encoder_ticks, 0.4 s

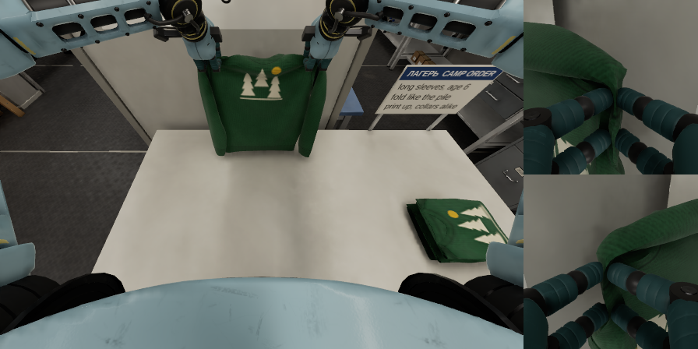R joints 120 32 -109 86 -100 63 57, 660 -143 402, 68 1 -73, -73 -1 -68, 0, tips 19 -11 129, 19 5 128, -19 7 129, -19 -8 130. L joints 119 31 -108 86 -101 65 59, 657 139 401, 68 1 -73, 73 1 68, 0, tips 19 10 129, 19 -6 128, -19 -7 129, -19 9 129. Torso joints 751. Base. Head 0 57. Camera 125 0 637, 54 0 -84, 0 -100 0
3408,2414,813,3023,907,2769,2701,0,19,-11,129,19,5,128,-19,7,129,-19,-8,130,3405,2406,818,3028,896,2784,2725,0,19,10,129,19,-6,128,-19,-7,129,-19,9,129,751,0,0,2048,2048,2700

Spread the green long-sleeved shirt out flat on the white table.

3434,2389,826,2962,910,2761,2668,0,19,10,118,19,-22,109,-19,-22,109,-19,22,108,3426,2383,839,2968,892,2784,2690,0,19,-10,118,19,22,109,-19,22,109,-19,-21,109,750,0,0,2048,2048,2700
